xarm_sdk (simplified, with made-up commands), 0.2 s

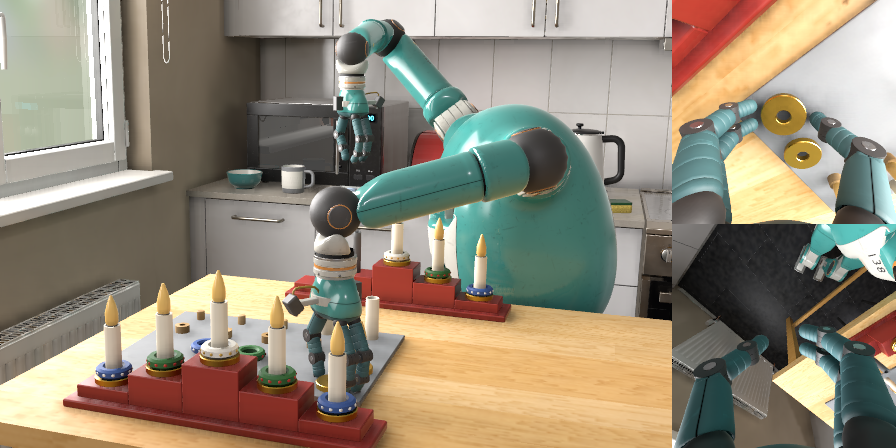R 298 -174 249, -1 0 -100, -42 91 0, 34, tips 0 -26 146, 12 24 146, -12 25 147. L 446 567 24, 0 1 -100, 44 -90 -1, 58, tips 0 38 145, 12 -38 147, -12 -38 146. Base. Camera 611 1651 467, -15 -97 -20, -99 15 1
right.set_servo_cartesian([298.0, -174.0, 248.7, 179.9, -0.7, -155.3])
right.set_gripper_position(228)
right.move_thumb(0.0, -26.1, 145.7)
right.move_index(11.5, 24.5, 146.3)
right.move_middle(-11.5, 25.1, 146.6)
left.set_servo_cartesian([446.5, 566.5, 24.2, -179.5, -0.5, 26.1])
left.set_gripper_position(392)
left.move_thumb(0.0, 37.6, 145.4)
left.move_index(11.5, -37.5, 146.6)
left.move_middle(-11.5, -37.6, 146.4)
base.move(0.0, 0.0, 0.0)

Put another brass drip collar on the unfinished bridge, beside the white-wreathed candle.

right.set_servo_cartesian([298.6, -173.0, 249.4, 180.0, -0.7, -155.3])
right.move_thumb(0.0, -25.5, 145.6)
right.move_index(11.5, 24.6, 146.2)
right.move_middle(-11.5, 25.2, 146.5)
left.set_servo_cartesian([446.3, 567.0, 17.6, -179.5, -0.3, 26.1])
left.set_gripper_position(275)
left.move_thumb(0.0, 25.6, 145.4)
left.move_index(11.5, -25.5, 146.6)
left.move_middle(-11.5, -25.6, 146.4)
base.move(0.0, -0.1, 0.0)
